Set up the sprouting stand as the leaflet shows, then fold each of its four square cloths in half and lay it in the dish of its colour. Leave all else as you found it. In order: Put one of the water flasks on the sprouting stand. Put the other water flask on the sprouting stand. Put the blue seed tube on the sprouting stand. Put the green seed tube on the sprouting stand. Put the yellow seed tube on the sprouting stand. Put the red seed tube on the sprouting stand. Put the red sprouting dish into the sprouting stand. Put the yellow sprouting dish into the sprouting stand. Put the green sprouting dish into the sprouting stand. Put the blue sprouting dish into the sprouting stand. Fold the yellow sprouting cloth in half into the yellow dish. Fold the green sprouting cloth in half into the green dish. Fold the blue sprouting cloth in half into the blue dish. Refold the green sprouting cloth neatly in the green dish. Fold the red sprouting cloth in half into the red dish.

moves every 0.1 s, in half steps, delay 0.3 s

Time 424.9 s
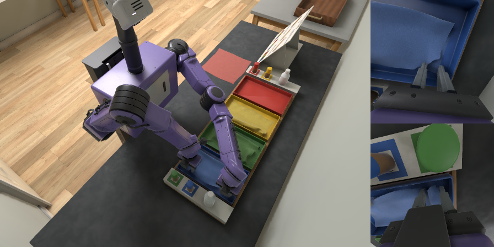C556 R495740353501600500417500556036e456611344 L535741325501600500583500443029e520681407

R507464512499500502503 L508462510500500500504
R509464515 L509464513
R509464513 L509464515500500500503
R509464513e479490494 L509464515
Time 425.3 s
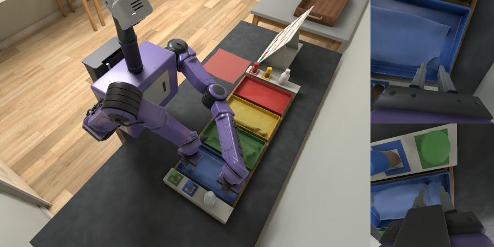C556 R496734354501600500417501557036e453609343 L535735325500600500582500443035e523679408

R509466513e479490494 L509464515
R509468513 L509468513
R509470513 L507472512
R506476510 L506476510
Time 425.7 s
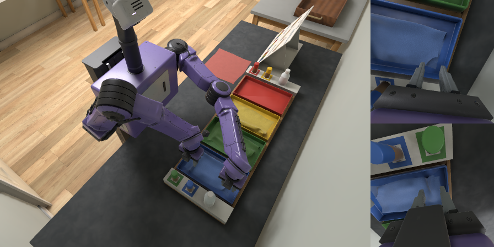C556 R497729356500600500417500556039e449606344 L537729328501600500582499443038e526677411

R504482507 L504482507499500502503
hold
hold
hold
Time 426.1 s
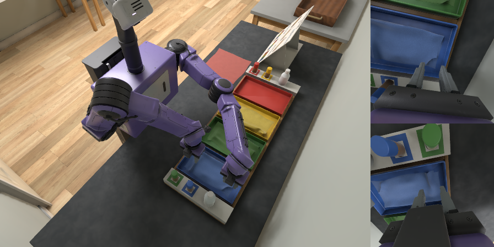C556 R499724358500600500417500556039e446605344 L538724329501600500582499443038e529675413

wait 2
R500502500 L499502502501506498500
R501506498500500500497 L499504502501514498497
R500510494 L499510502500526500500
R498514491 L499512502500534500500
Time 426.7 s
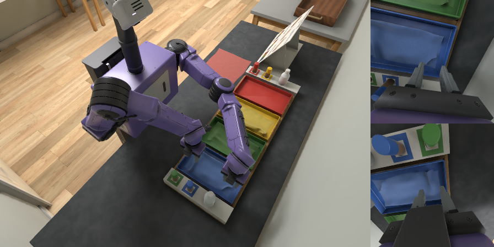C556 R499723358500600500418500557039e446605344 L538724330500600500582500443041e530674413

R499518489 L497516503500542500500
R497520489501500498497 L497516503500546500500
R497520487 L497518503500548500500
R497520487 L497518503500548500496
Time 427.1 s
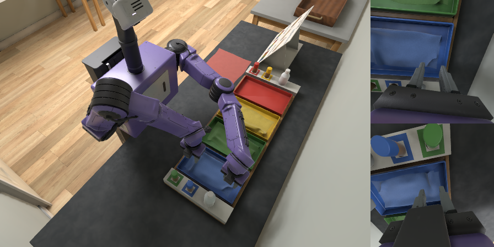C556 R499725357500600500417500557036e447605344 L538725330500600500574500432038e530675413

R499520487 L497518503500548500500
R499520487500500500496 L497518503500548500500
R499520487 L497518503500548500500
R497520489 L497518503500548500497
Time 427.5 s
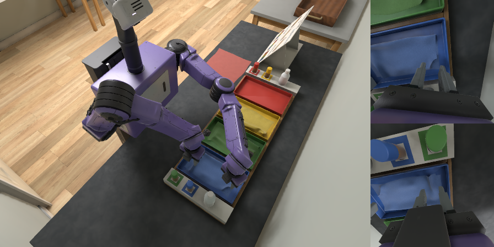C556 R498728355501600500417500556033e448606343 L538728331500600500553500415034e531675414

R497520489 L497518503500548500500
R499520489 L499516504500548500500
R498522491 L497518503500544500500
R498522493500500500497 L499520502500538500500
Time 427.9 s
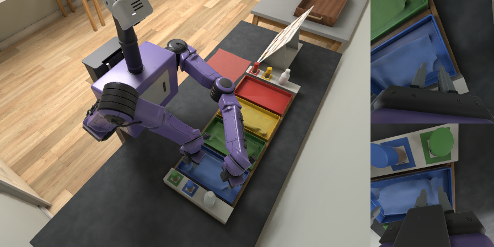C556 R498731353500600500417500556029e450608342 L537731331500600500528500404031e531676415

R498522493 L498522501500526500500
R497518495 L498522499
R499514496 L498520499
R499510498 L500516500
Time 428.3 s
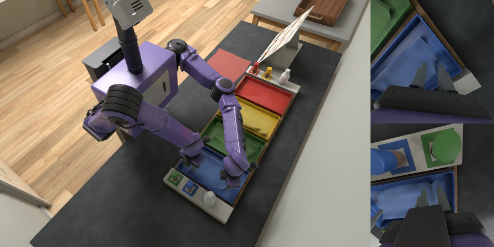C556 R498735352500600500417500556026e452609342 L537734331500600500505500400031e532677415

hold
hold
hold
hold
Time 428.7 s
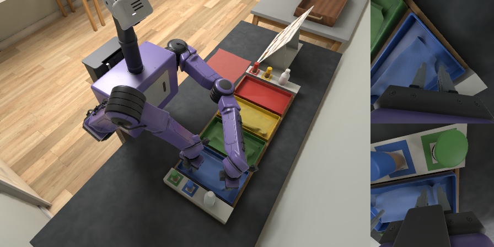C556 R498737351500600500417500556026e454611342 L537737331500600500501500400031e531678415

R499506502e504506493 L498506499
R499512502e508510492 L498514499
R499518502e514512495 L498520499
R500520500e515512500 L501520498
R500516500e514510504 L501516498
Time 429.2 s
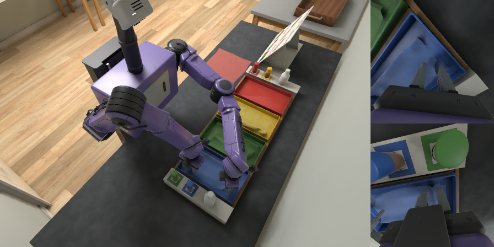C556 R497738351500600500417500556026e455611342 L537738331500600500501500400031e531679415

R500512500e510508503 L500512500
Re506504502 L498508499
R500504500 L498504499500498500500
hold
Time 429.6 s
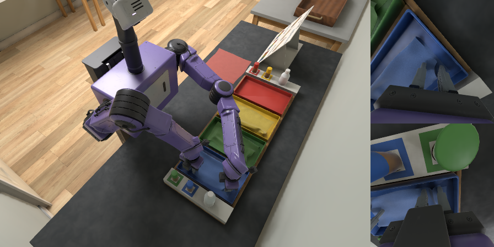C556 R497741351500600500417500556026e457613341 L537741331500600500501500400031e530680415

hold
hold
hold
R500502500 L500502500
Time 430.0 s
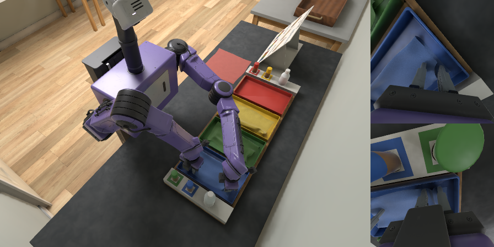C556 R498741351500600500417500556026e457613341 L537742331500600500502500400031e530681415

L500504500
R500504500 L500506500
R500504500 L500506500
R500504500 L500506500500500500497
R500506500
R500504500
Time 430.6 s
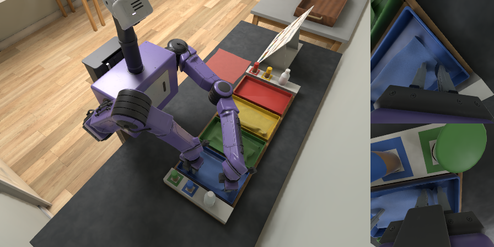C556 R498742351500600500417500556026e458613341 L537742331500600500502500400031e530681415

hold
hold
R500504500501500502505 L502506501500500500506
R498504501 L501506498
R498504501500500500505 L501506496500500500504
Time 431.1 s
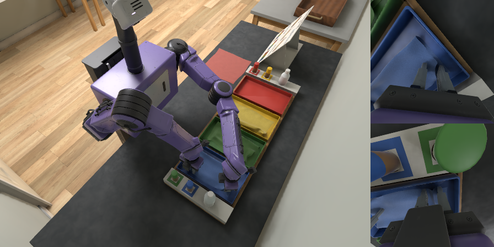C556 R498742351501600500417500556026e458614341 L537742331500600500502500400028e530681415

R495504503500500500500
R495504503500500500504 L502504494502500501505
R495504503 L502504494
R495504503500500500504 L502506492500500500504
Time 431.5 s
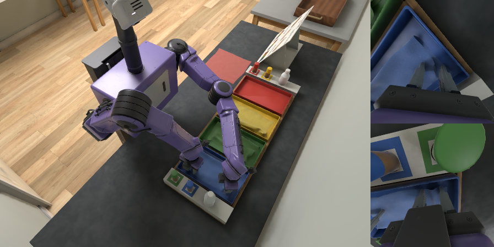C556 R497742351500600500417500556035e458614341 L537742331500600499502499400038e530681414

R495504503 L502506492500500500500
R495504505 L500506494500500500504
R495504503 L500504494
L500504494
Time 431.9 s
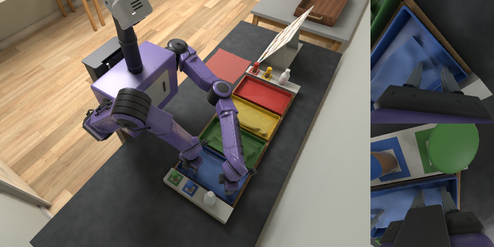C556 R497742352500600500417500556043e458613342 L537742330500600500502500400046e529681413

L502506494
L501506496
hold
hold
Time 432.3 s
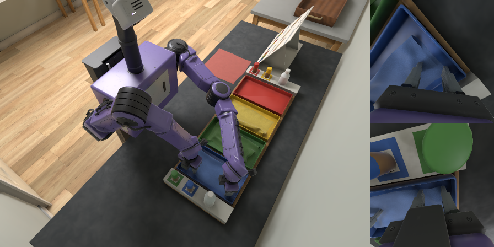C556 R496742352501600500417501556043e458613343 L537742329500600500502500400050e527680412

hold
R498498499 L500498500
R498492499 L500492500
R499482502 L502482501
R501472502 L502472501
R503464505 L503464503
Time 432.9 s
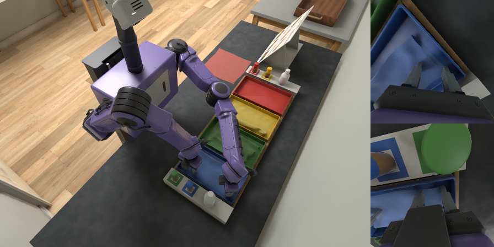C556 R496742352500600500417500556043e458613343 L537742329500600500502500400050e527680412

R502462507 L502462507
R506462508 L506462510
R508464510 L507464512
R509464513 L509462513
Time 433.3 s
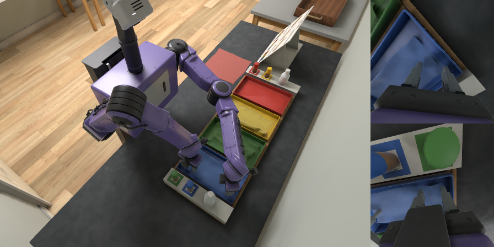C556 R496738353500600500417500556043e455611342 L537738329500600500502500400050e528678412

R509464515 L510462515
R509462515e478490496 L509462515
R509462515 L509464513
R509466513 L507468512
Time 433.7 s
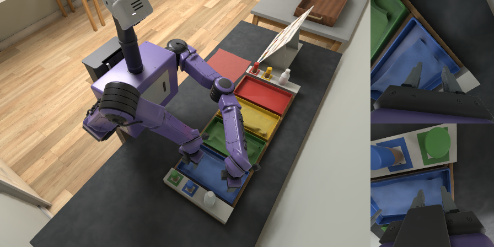C556 R497732354500600500417500556043e451608343 L538732331500600500502500400050e531676414

R508472510 L506472510
R506478508 L506476510
R505484505 L504482507
hold
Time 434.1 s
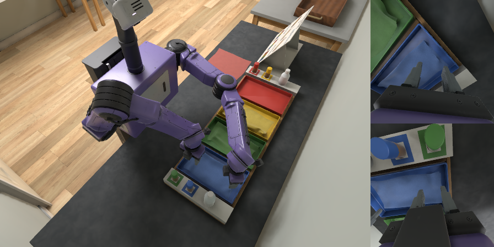C556 R499726357500600500417500556043e447606343 L539726333500600500502500400050e534673416

R501496502
hold
hold
R501496498 L505502505500496500500
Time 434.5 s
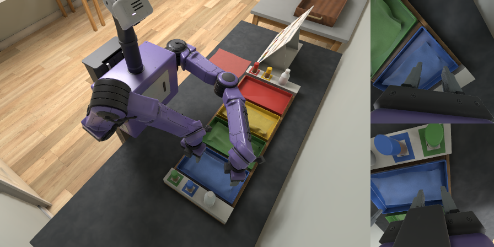C556 R499723357500600500417500556043e446605343 L540723334500600500502500400050e535671418

R501494496 L509502513500492500497
R502488492 L515504523500488500500
R503484490500500500497 L520506532500484500497
R503482488 L523508537500480500500
R502480486 L526508542500476500497
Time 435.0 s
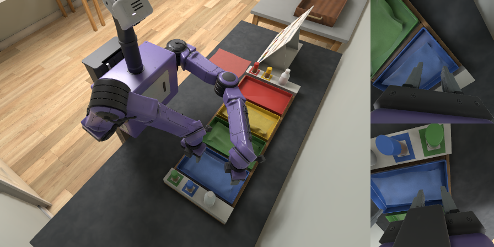C556 R500722357500600500417500556043e446605343 L541723335500600500504500400047e535671418

R502480484 L527508545500474500500
R504478485 L527508545500474500500
R504478485 L527508545500474500500
R504478485499500502497 L527508545499474502495
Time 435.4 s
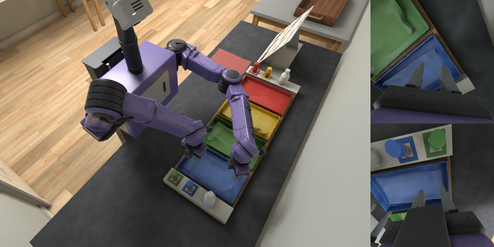C556 R500720355500600500417500556040e443604342 L545725341500600500515500401041e540673424

R502478484 L527508545501474502500
R502478484 L527508545501474502497
R502478486 L528508543502476501500
R504478486 L528508543500476500500
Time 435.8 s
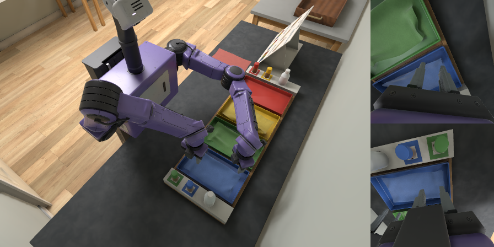C556 R501716353500600500417500556037e441603340 L549726348500600499530499405036e544674431

R504478486e485500486 L529508545500476500500
R504478485500498500497e486500484 L529508545500474500494
R504480485 L527510545500472500500
R504480485 L527514540500474500500
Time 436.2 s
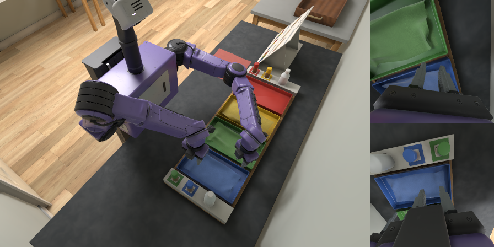C556 R501712350500600500417500556037e439603339 L554727355500600500543500410033e547676438

R504480485 L522526535500480500500
R504478486 L517534529
R504480486 L511538522
R501482488 L507538514
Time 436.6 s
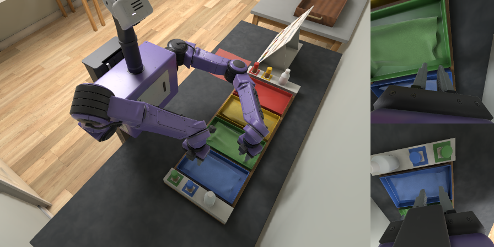C556 R502709348500600500417499555034e436603337 L558729362500600499556499417027e550678445

R501486490 L506530510
L505522505
R501494496 L503512505
hold
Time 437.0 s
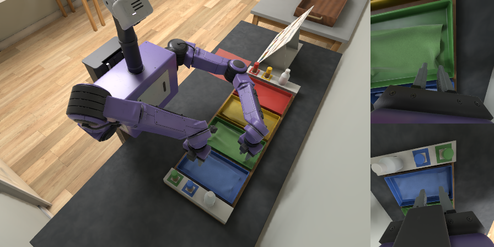C556 R502706346500600500417500556034e435603336 L560735365500600499558500419027e550681449

L500502500
hold
hold
hold
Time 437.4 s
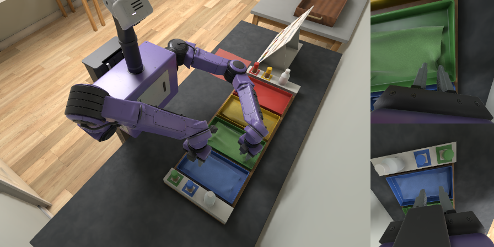C556 R502705345500600500417499556034e434602336 L561737366500600499558500419027e550682450

L500506500
L498512499
L498520499502500501500
L498520499
L498518499
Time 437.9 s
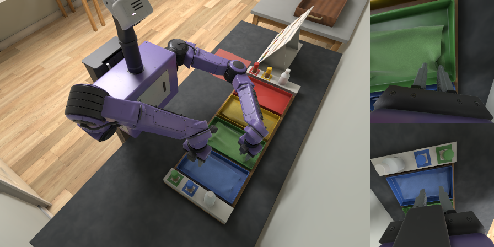C556 R502705345500600500417500556034e434602336 L561738366500600499558500419027e550682450

L498514499
hold
hold
hold
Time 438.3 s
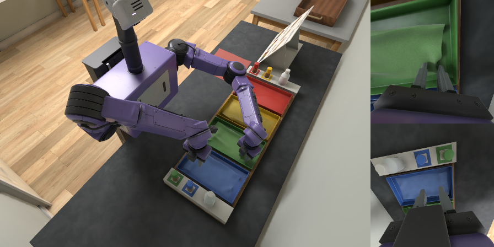C556 R502705345500600500417500556034e434602336 L560741366500600500558500419027e550684449

hold
L500502500
L500504500
L500506500
L500506500
L500506500
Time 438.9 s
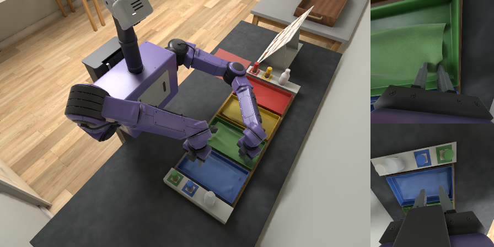C556 R502705345500600500417500556034e434602336 L560742366500600500558500419027e549684449

L500508500
L500506500
hold
hold
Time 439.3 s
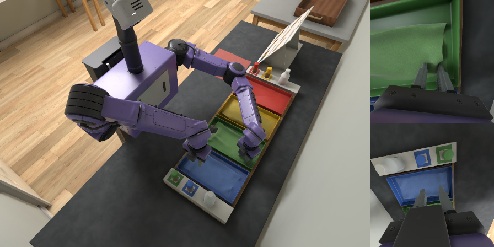C556 R502705345500600500417500556034e434602336 L560742366500600500558500419027e549684449

hold
L500504500500500500504
L502504499
L503506497500500500505
L503506495
L503506495500500500504
L503504495
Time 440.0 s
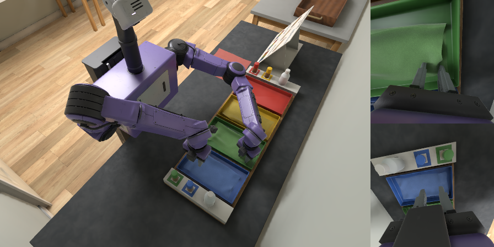C556 R502705345500600500417500556034e434602336 L560742366500600500558500419030e549685449

L505504495500502500505
L506506493
hold
hold
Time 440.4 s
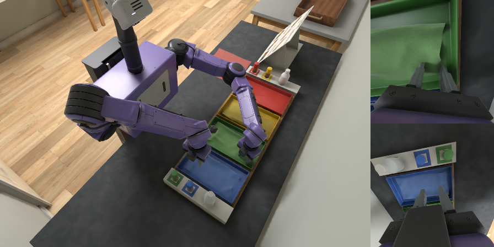C556 R502705345500600500417500556034e434602336 L561742365500600500558500419039e549684448

hold
hold
hold
hold
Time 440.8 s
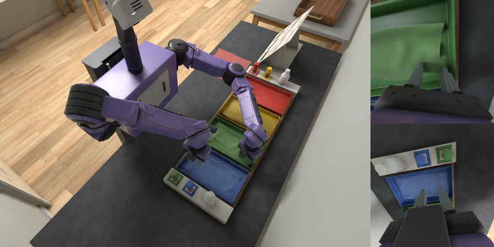C556 R502705345500600500417500556034e434602336 L561742364500600500558500418043e549684447

L500496500
L502492501
L502482501
L500472500
L499462502500498500500
L499458502500496500497
L500458506502494501500
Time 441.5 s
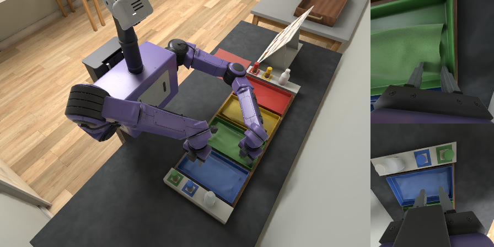C556 R502705345499600500417499556034e434602336 L562741364500600500558500418044e549684447

L498458508502490501500
L499458510502486501500
L499458512500484500500
L498460514500484500500
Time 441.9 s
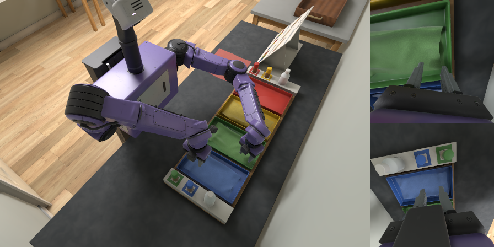C556 R502705345500600500417500556034e434602336 L562734365500600500560500420044e550681448

L498460514500486500496
L499464512500486500500
L499468510500488500500
L500474508500490500500
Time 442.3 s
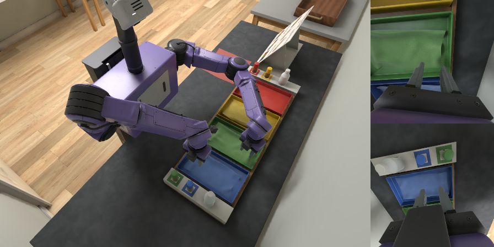C556 R502705345500600500417499556034e434602336 L561727367500600500566500425037e551677449

L500482506
L499490504
L499496502502498501500
hold
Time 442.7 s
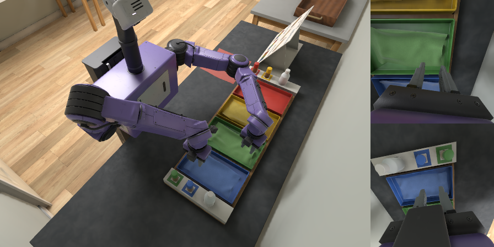C556 R502705345500600500417499556034e434602336 L561722368500600500571500430037e552675451

hold
hold
R509498498 L497494510
R520498495 L496488522500496500500
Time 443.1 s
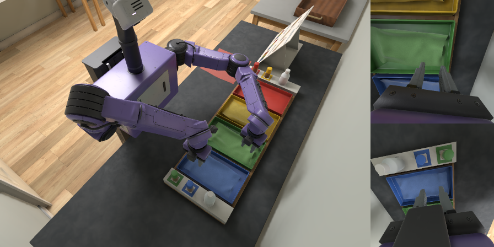C556 R502705345500600500417500556034e434602336 L561721369500600501572501431037e552674451

R535496493500502500500 L494480540498494499500
R546494490 L492474552498490499497
R555492488 L491470564500488500500
R561490487 L490466570500488500500
R565490488499502498500e544520499 L487464573502488501500
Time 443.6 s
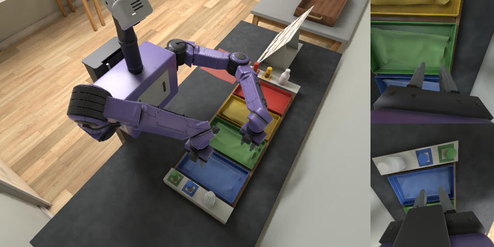C556 R505705344500600500417499556034e436603336 L561720371500600501573500432037e553674454

R567490491 L485464573500486500500
R568492495 L479464573502486501500
R566494499 L471466569500486500500
R567496505 L460468566
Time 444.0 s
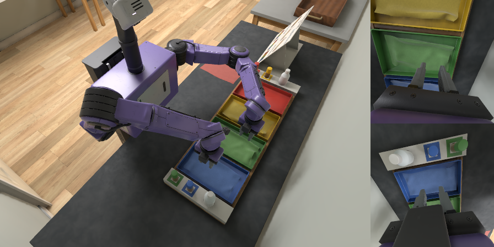C556 R514703342499600500417499556034e442606337 L559715382501600500577499436034e554672465

R568496510 L451470559
R567496514 L441474553
R566496517 L434476547
R564498523 L430480539501500502500e494502523
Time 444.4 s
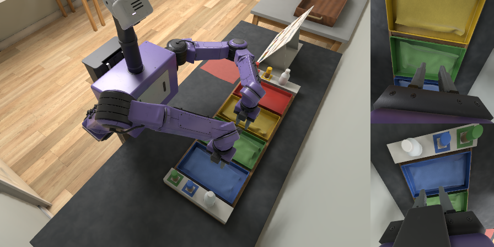C556 R525702342500600500418500557034e450609337 L555709393501600499582499442034e553670476

R561498529 L426480530
R557500536e544536520 L423482517
R553500541 L420484504
R550500546 L421488485
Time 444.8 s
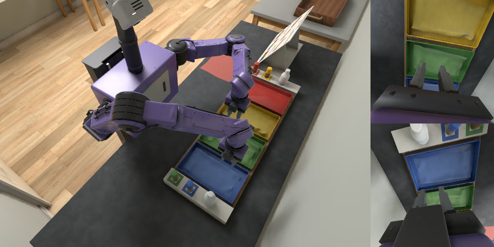C556 R536701344500600500418500557034e458614341 L545705401501600499582499443034e552669483

R547498550 L423490471
R542500553 L428494460
R539500554 L431494455
R534500552 L439496457
